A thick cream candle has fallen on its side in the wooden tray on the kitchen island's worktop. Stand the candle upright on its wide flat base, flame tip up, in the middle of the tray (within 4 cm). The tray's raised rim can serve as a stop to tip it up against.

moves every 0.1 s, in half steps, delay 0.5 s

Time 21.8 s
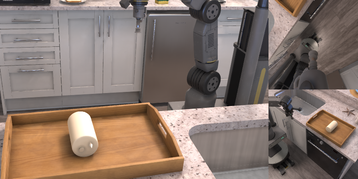C527 R504590549502599484406507533040e572576598

hold
B502500505
B508500518
B516500535
B524500550
B529499560
B530497565
B529495564
B526495558
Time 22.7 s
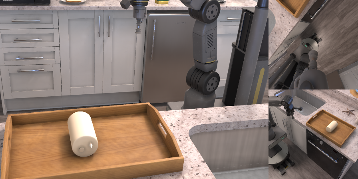C527 R504590546502599484405507529040e571576597

B522495548
B515495534
B507498516
hold
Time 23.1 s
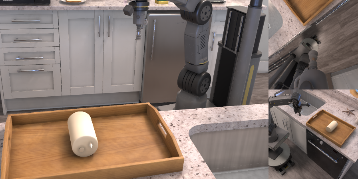C527 R505590527505599485401507511040e562576590

hold
hold
hold
hold
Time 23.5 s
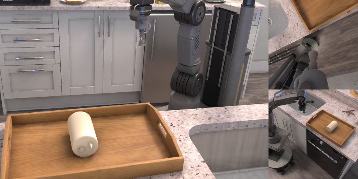C527 R507590515507599486400507498040e554576584

R495506478500500503500
R489512452499500506500
R483520429500498513500
R479526414501496520500
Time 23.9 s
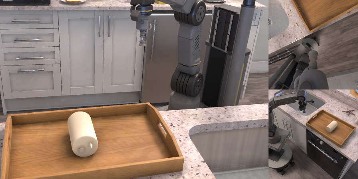C527 R507590515507599486400507498040e554576584

R478530402500494526500
R475532399500494531500
R474534400499494534500
R472538402498492535500
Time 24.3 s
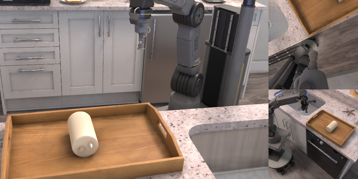C527 R506591508504599486400504498040e552577580

R470540406499492537500
R468538413500494538500
R469540420499492540500
R469540430499492540500
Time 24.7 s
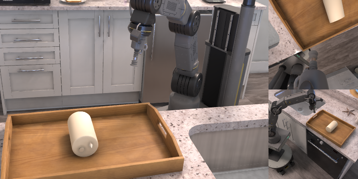C527 R500599484481597486402480493040e547583563

R468540441499492540500
R469540448497492538500
R470536463498494535500
R472536471500494531500
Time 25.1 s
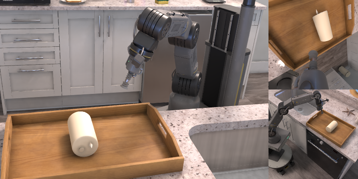C527 R494607467459590485410457488040e546589552

R474534480499496521500
R477530488499498511500
R485518494
hold
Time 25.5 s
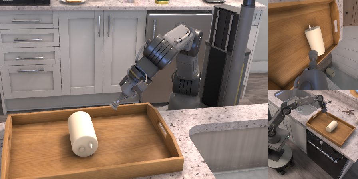C527 R486616453435573481429432484040e549594544

R500500500
hold
R498502501500500500460
R494512502
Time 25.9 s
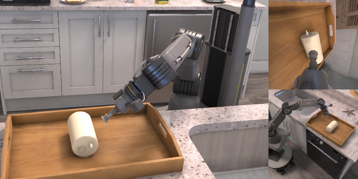C527 R482623450428566479436425482040e549596542

R488522504
R481530502
R477530500
R477526498
R483518498
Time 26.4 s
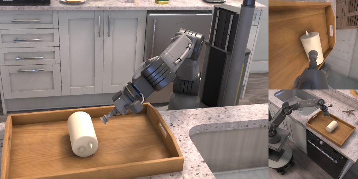C527 R482623450428566479437425482040e549596542

R487514497
R489510496
R493506498
hold
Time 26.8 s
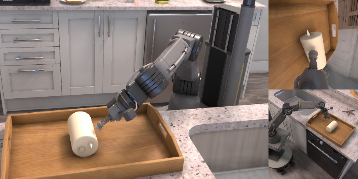C527 R477630450428566479436425482000e548597541

hold
hold
R498482501497498497500
R498466504493494495500
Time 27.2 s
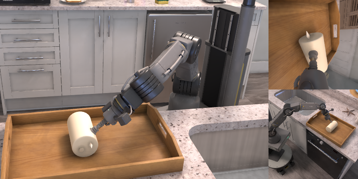C527 R475632450428566479437425482000e546599540

R499460506486488489500
R498466504482484484500
R498468507479482481500
R499470506478480479500
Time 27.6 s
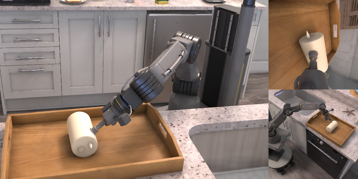C527 R475632450428566479436425482000e546598540

R499472508478480479500
R498476510477480478500
R498478510477480478500
R498480510477482478500
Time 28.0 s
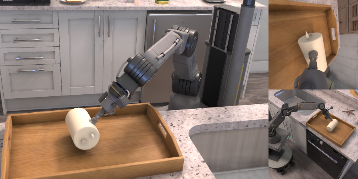C527 R474624451437570465431430484000e544594545

R498484510477482478500
R498484510477482478500
R496488511477484475500
R496488511477484475500
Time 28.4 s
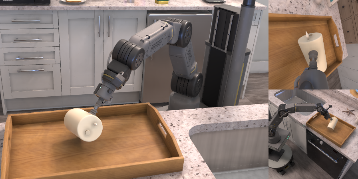C527 R474619453456571444422439485000e539590555

R496492511477484475500
R496496511477486475500
R496498511477486475500
R496498511474486475500
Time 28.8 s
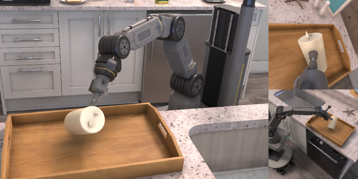C527 R473615455479564426413453483000e531588564

R496502511474488475500
R496502511476490473500e457518530
R498504510476490473500
R498506510474492475500
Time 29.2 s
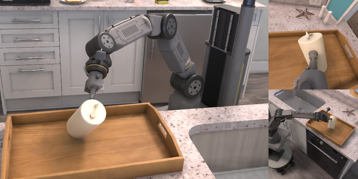C527 R472614457497554416408465481000e526589569

R499510508473492476500
R498510507473492476500
R497512505476492476500
R499512506478494479500
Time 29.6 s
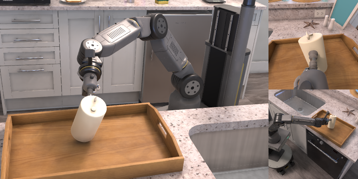C527 R472615459513536408405480478000e517592575

R498516504483496485500
R500518503488498492500
R501512502493498495500
hold
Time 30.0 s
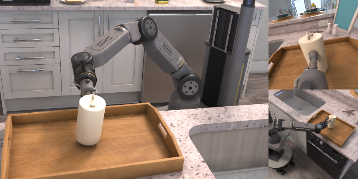C527 R471617461525512404403495475000e506599581

R500500500
hold
hold
R500504500
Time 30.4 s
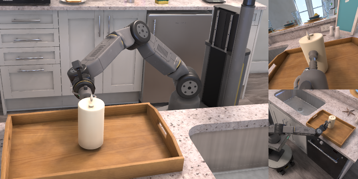C527 R471620461527501404404500473000e502603583

R500508500
R498508501
R500508500
R500506500
R500506500
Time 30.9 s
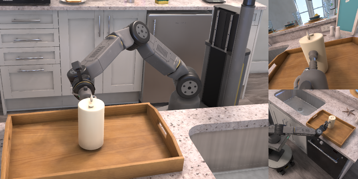C527 R471621461527500404404500473000e501604583

R501504502
R500506500
R500498500500500500500
hold
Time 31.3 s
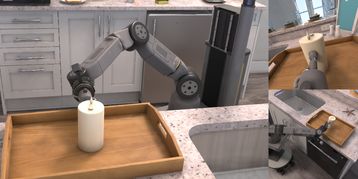C527 R471623461527500404404500473000e500605583

hold
hold
hold
hold
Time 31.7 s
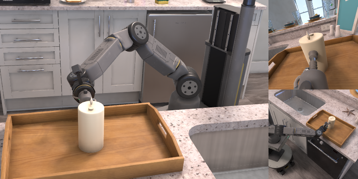C527 R471623462527500404404500473000e500605583

R500500500500500500530
hold
hold
hold
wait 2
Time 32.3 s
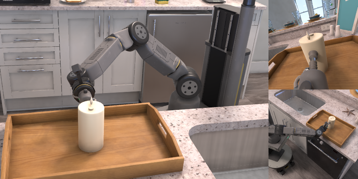C527 R471623462527500404404500473000e500605583

R500500503
R498500507
R495498517
R491496533
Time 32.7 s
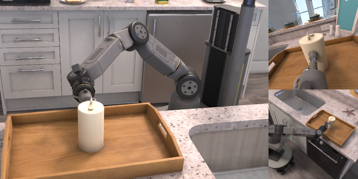C527 R471623462527500404404500473040e500605583

R486488550
R482476563
R481462569
R480452568
R484452557
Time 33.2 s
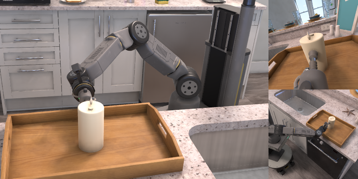C527 R470623464527500404404500473040e500604585

R487460541
R493474523
R498490510
hold
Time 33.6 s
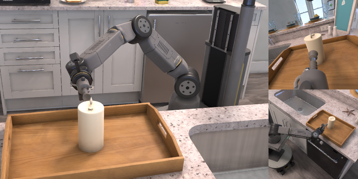C527 R467618477527500404404500473040e504599593

hold
hold
hold
hold
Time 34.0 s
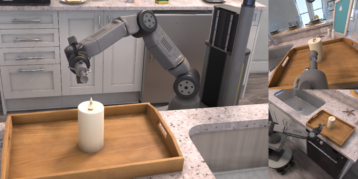C527 R464609486527500404404500473040e509595597

hold
hold
hold
hold
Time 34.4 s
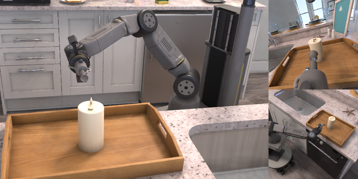C527 R464609486527500404404500473040e509595598

hold
hold
hold
hold
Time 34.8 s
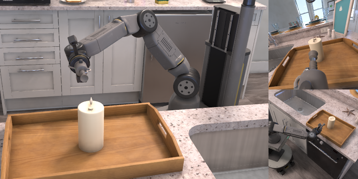C527 R464609486527500404404500473040e509595598

done
